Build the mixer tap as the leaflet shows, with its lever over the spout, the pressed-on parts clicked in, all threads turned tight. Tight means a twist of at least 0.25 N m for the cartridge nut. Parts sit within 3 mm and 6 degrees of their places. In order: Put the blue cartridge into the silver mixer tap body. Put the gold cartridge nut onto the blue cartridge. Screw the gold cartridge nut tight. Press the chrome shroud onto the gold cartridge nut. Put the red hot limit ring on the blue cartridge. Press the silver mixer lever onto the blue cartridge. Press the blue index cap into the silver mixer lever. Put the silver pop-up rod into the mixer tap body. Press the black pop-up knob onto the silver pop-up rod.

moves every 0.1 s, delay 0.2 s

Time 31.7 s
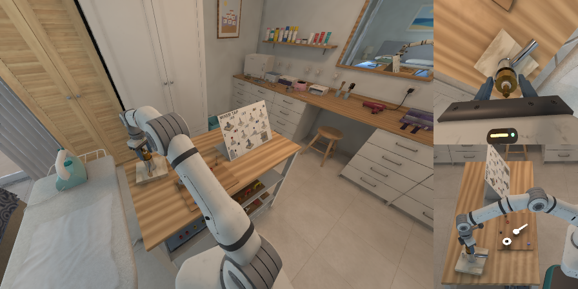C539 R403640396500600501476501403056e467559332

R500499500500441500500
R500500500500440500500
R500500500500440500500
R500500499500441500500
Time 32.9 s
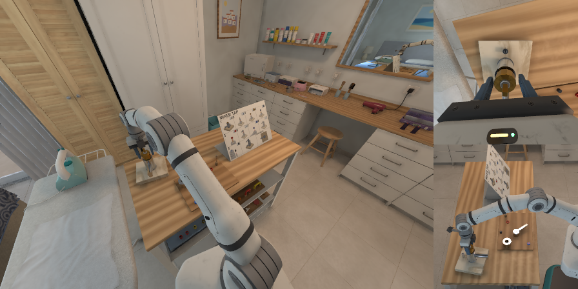C539 R403640395500600499585500553056e467559332

hold
R500500500500501500493
hold
hold
R500499500500500500493
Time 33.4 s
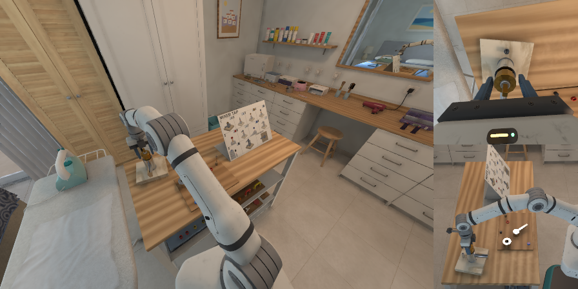C539 R403640395500600499584500554056e467559332

R500499500500500500493
R501499500500500500493
hold
hold
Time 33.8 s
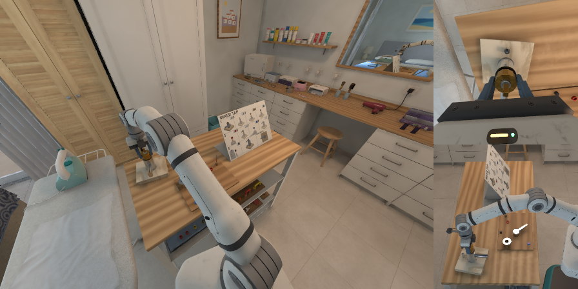C539 R403640395500600499584500554045e467559332

R501499500500503500500
R501499500500522500500
R501499500500544500500
R501500501500557500500
R501500501501560500500
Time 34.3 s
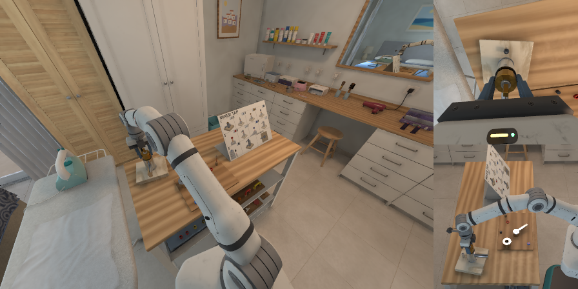C539 R403640395500600499593500538045e467559332

R501500501501560500500
R501500501500560499500
R501500501500560499500
R502500501500560499500
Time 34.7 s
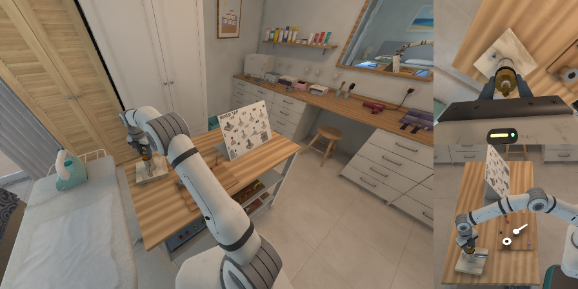C539 R403640395499600500595501468045e467559332

R502500500500560499500
R502500500500560499500
R502500500500560499500
R502500500500560499500
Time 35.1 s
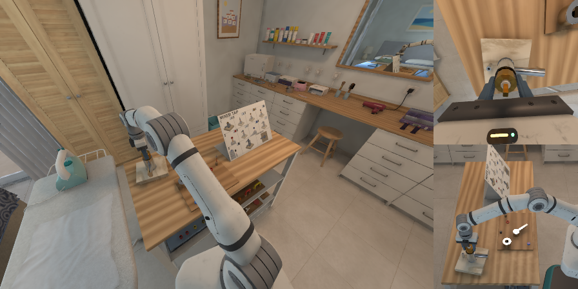C539 R403640395499600500541501409045e468558332

R502500500500560499500
R502500500500560499500
R502500500500560499500
R502500500500560499500
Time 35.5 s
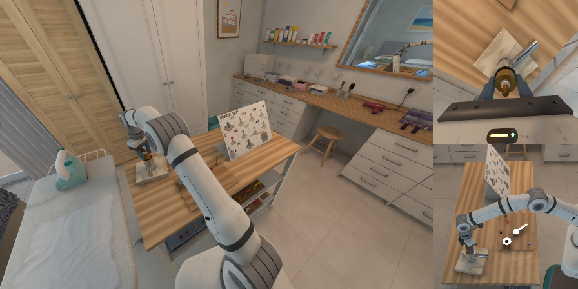C539 R403640395500600501461501408045e467559332

R502500500500560499500
R502500499499560499500
R502500499499560499500
R502500499500560499500
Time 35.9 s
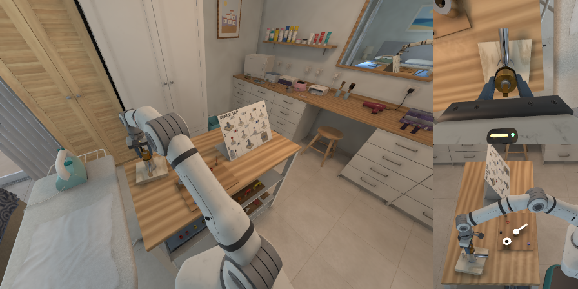C539 R403640396500600501406500466045e467559332

R501500499500561499500
R501500499500561499500
R501500499500560499500
R501500499500559499500
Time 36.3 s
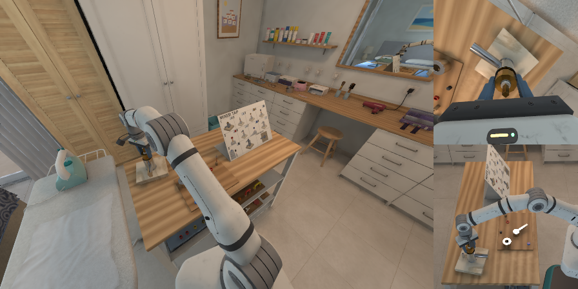C539 R403640395500600500411500546045e467559332

R501500499499559499500
R501500500499560499500
R501500500499560499500
R501500500499556500500
